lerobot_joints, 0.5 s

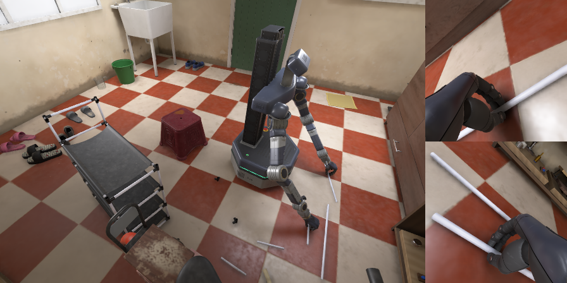R joints 57 49 -127 43 10 3 66, 494 -341 16, 3 0 -100, 98 18 3, 8, tips 15 33 124, 24 56 125, 7 56 125, -10 42 56, -22 41 51. L joints 36 32 -94 47 -10 -40 91, 521 217 16, 3 1 -100, -92 -39 -3, 8, tips 15 -32 125, 24 -55 125, 7 -55 125, -10 -43 56, -22 -41 51. Torso joints 24. Base. Camera 286 -1272 1392, -39 63 -67, 85 53 1
{"right_j1.pos": 56.7, "right_j2.pos": 48.9, "right_j3.pos": -127.0, "right_j4.pos": 42.7, "right_j5.pos": 9.6, "right_j6.pos": 2.7, "right_j7.pos": 65.9, "right_grip.pos": 8, "right_thumb_x.pos": 14.7, "right_thumb_y.pos": 33.2, "right_thumb_z.pos": 124.4, "right_index_x.pos": 23.6, "right_index_y.pos": 55.8, "right_index_z.pos": 125.4, "right_middle_x.pos": 6.6, "right_middle_y.pos": 56.0, "right_middle_z.pos": 124.9, "right_ring_x.pos": -10.4, "right_ring_y.pos": 42.0, "right_ring_z.pos": 56.0, "right_little_x.pos": -21.8, "right_little_y.pos": 41.4, "right_little_z.pos": 50.7, "left_j1.pos": 36.0, "left_j2.pos": 32.0, "left_j3.pos": -93.9, "left_j4.pos": 46.9, "left_j5.pos": -10.1, "left_j6.pos": -39.5, "left_j7.pos": 90.6, "left_grip.pos": 8, "left_thumb_x.pos": 14.6, "left_thumb_y.pos": -32.5, "left_thumb_z.pos": 124.8, "left_index_x.pos": 24.0, "left_index_y.pos": -54.9, "left_index_z.pos": 125.5, "left_middle_x.pos": 6.5, "left_middle_y.pos": -55.1, "left_middle_z.pos": 125.1, "left_ring_x.pos": -10.3, "left_ring_y.pos": -42.9, "left_ring_z.pos": 55.7, "left_little_x.pos": -21.9, "left_little_y.pos": -41.5, "left_little_z.pos": 51.2, "t1.pos": 23.7, "forward.pos": 0.0, "left.pos": 0.0, "turn_left.pos": 0.0}

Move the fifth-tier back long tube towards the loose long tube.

{"right_j1.pos": 56.7, "right_j2.pos": 48.9, "right_j3.pos": -127.1, "right_j4.pos": 42.8, "right_j5.pos": 9.7, "right_j6.pos": 2.8, "right_j7.pos": 65.9, "right_grip.pos": 24, "right_thumb_x.pos": 14.9, "right_thumb_y.pos": 23.9, "right_thumb_z.pos": 124.5, "right_index_x.pos": 23.7, "right_index_y.pos": 67.0, "right_index_z.pos": 125.5, "right_middle_x.pos": 6.7, "right_middle_y.pos": 67.1, "right_middle_z.pos": 125.1, "right_ring_x.pos": -10.4, "right_ring_y.pos": 41.0, "right_ring_z.pos": 58.0, "right_little_x.pos": -21.8, "right_little_y.pos": 40.4, "right_little_z.pos": 51.8, "left_j1.pos": 36.0, "left_j2.pos": 32.0, "left_j3.pos": -93.9, "left_j4.pos": 46.9, "left_j5.pos": -10.2, "left_j6.pos": -39.5, "left_j7.pos": 90.6, "left_grip.pos": 23, "left_thumb_x.pos": 14.3, "left_thumb_y.pos": -23.8, "left_thumb_z.pos": 125.1, "left_index_x.pos": 24.1, "left_index_y.pos": -66.6, "left_index_z.pos": 125.6, "left_middle_x.pos": 6.6, "left_middle_y.pos": -65.9, "left_middle_z.pos": 125.4, "left_ring_x.pos": -10.4, "left_ring_y.pos": -41.9, "left_ring_z.pos": 57.7, "left_little_x.pos": -21.9, "left_little_y.pos": -40.5, "left_little_z.pos": 53.2, "t1.pos": 23.8, "forward.pos": 0.0, "left.pos": 0.0, "turn_left.pos": 0.0}
